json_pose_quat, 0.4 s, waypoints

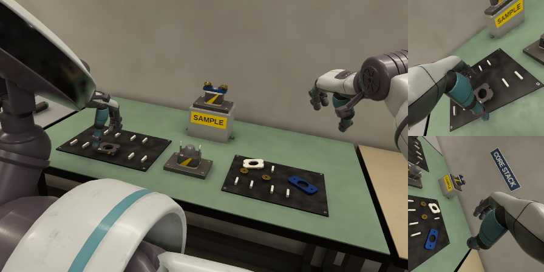R 717 -421 1143, 55 -14 -82, 66 68 32, 68, tips 21 14 153, 34 102 155, 9 102 155. L 678 237 929, 0 1 -100, -100 -7 0, 104, tips 23 7 154, 28 -125 155, 5 -109 155. Base. Camera -98 -341 1412, 86 27 -44, 34 -94 9
{"right": {"position": [0.717, -0.421, 1.143], "rotation": [0.294, 0.399, 0.867, 0.052], "gripper": 0.068, "thumb": [0.021, 0.014, 0.153], "index": [0.034, 0.102, 0.155], "middle": [0.009, 0.102, 0.155]}, "left": {"position": [0.678, 0.237, 0.929], "rotation": [0.004, -0.730, 0.684, 0.001], "gripper": 0.104, "thumb": [0.023, 0.007, 0.154], "index": [0.028, -0.125, 0.155], "middle": [0.005, -0.109, 0.155]}, "base": [0.000, 0.000, 0.000]}

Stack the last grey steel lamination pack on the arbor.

{"right": {"gripper": 0.069}, "left": {"gripper": 0.119, "thumb": [0.021, 0.014, 0.152], "index": [0.030, -0.130, 0.153], "middle": [0.006, -0.129, 0.155]}}
